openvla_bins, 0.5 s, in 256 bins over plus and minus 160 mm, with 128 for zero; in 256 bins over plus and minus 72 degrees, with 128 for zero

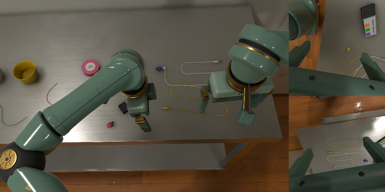R 193 21 606, 5 44 90, -99 10 1, 110. L 5 39 756, 22 47 85, -3 -87 49, 110. Camera 811, -5 -44 -90

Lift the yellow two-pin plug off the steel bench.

128 128 128 128 128 128 255 132 119 131 134 122 151 255
